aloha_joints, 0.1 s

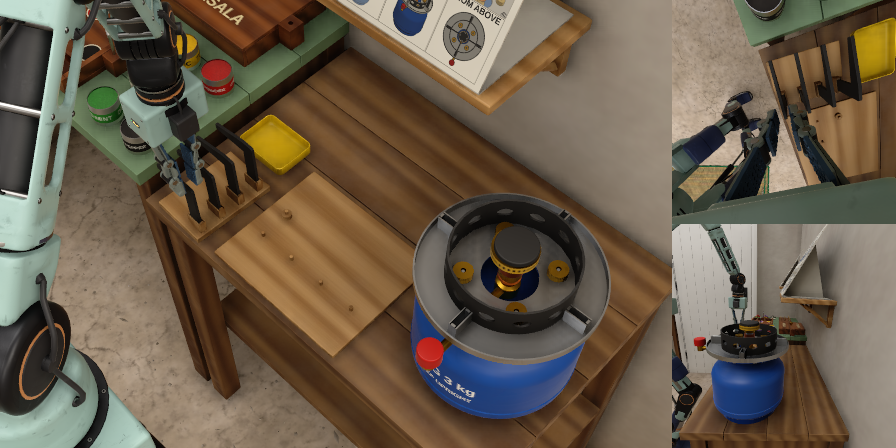R joints -27 39 11 114 -17 30 -39, 390 253 133, 0 -3 -100, 100 0 0, 18. Torso joints 390. Camera -5 -518 1214, 38 43 -82, 73 -68 -2
[-0.472, 0.678, 0.190, 1.987, -0.292, 0.518, -0.689, 0.13, 0.390]

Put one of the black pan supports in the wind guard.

[-0.486, 0.728, 0.173, 1.976, -0.308, 0.477, -0.678, 0.13, 0.390]
